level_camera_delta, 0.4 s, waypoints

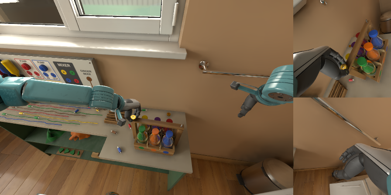R 392 349 289, 0 100 0, 74 0 67, 40, tips 15 20 124, 21 74 126, 4 74 125. L -64 441 323, -1 100 0, -65 -1 -76, 17, tips 17 -31 124, 22 -62 125, 3 -64 125. Base. Camera 641, 0 69 72, 100 0 0

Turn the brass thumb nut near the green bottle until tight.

R500500500500500500501t500499500i500500500m500500500 L498500499500571500485t499482494i499512496m501509497 B500500500
